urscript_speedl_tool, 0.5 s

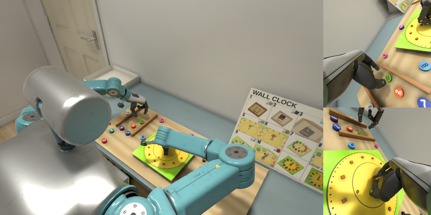R -4 760 637, 0 100 0, 22 0 98, 9, tips 17 30 107, 18 63 108, 6 45 63. L -143 720 853, 0 100 0, -90 0 -43, 21, tips 15 -22 124, 15 -72 126, 6 -44 74. Base. Camera 801, -3 62 78, 100 4 0

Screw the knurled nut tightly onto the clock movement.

speedl(in_tool([0.002, -0.007, 0.000, 0.01, 0.01, 1.93]), a=5) # right
rq_move(255) # right
set_thumb([0.000, 0.000, 0.000]) # right
set_index([0.000, 0.000, 0.000]) # right
set_middle([0.000, 0.000, 0.000]) # right
speedl(in_tool([0.000, 0.000, 0.000, 0.00, 0.00, 0.00]), a=5) # left
rq_move(200) # left
set_thumb([0.000, 0.000, 0.000]) # left
set_index([0.000, 0.000, 0.000]) # left
set_middle([0.000, 0.000, 0.000]) # left
set_base([0.000, 0.000, 0.000])
